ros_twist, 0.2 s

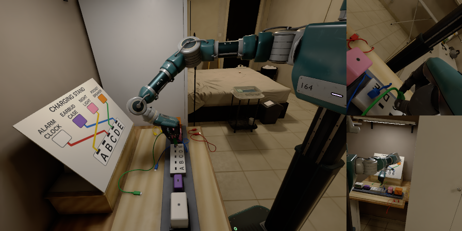R 471 -248 133, -16 14 -98, -98 12 18, 3, tips 15 33 125, 16 58 126, 7 45 63, -10 42 56, -22 42 51. Base. Camera 628 282 556, -25 -84 -49, -95 31 -5

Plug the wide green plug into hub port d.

twist: {linear: {x: -0.009, y: -0.020, z: 0.124}, angular: {x: 0.51, y: -0.50, z: 1.04}}
gripper: {position: 0.000}
thumb: {thumb_x: 0.000, thumb_y: 0.000, thumb_z: 0.000}
index: {index_x: 0.000, index_y: 0.000, index_z: 0.000}
middle: {middle_x: 0.000, middle_y: 0.000, middle_z: 0.000}
ring: {ring_x: 0.000, ring_y: 0.000, ring_z: 0.000}
little: {little_x: 0.000, little_y: 0.000, little_z: 0.000}
cmd_vel: {linear: {x: 0.000, y: 0.000}, angular: {z: 0.00}}
